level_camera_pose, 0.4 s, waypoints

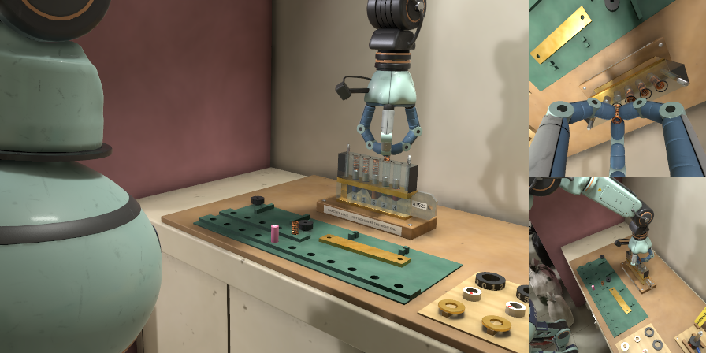R 218 215 948, 0 100 -1, 26 1 97, 7, tips 0 -12 131, 9 5 132, -11 6 131. Base. Camera 341, 0 26 97, 100 -1 0
R554554487500600499526501597007t500500500i500500500m500500500 B500500500

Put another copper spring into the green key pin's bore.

R554556487500600499526501597000t500505497i493495495m507496495
